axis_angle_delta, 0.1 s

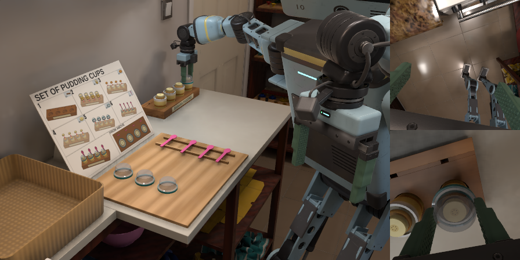R 54 -862 950, -1 -1 -100, -86 -51 1, 50. L 507 363 1224, 0 0 -100, 0 -100 0, 110. Base. Camera 970 736 1560, -47 -77 -43, -86 51 2

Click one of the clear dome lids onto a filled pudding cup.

right position: 0.0 0.0 -1.1; rotation: 0.43 0.86 0.28 0.4; gripper: 4.5
left position: 0.0 -0.1 0.0; rotation: 0.93 0.36 0.00 0.1
base: 0.0 0.0 0.0
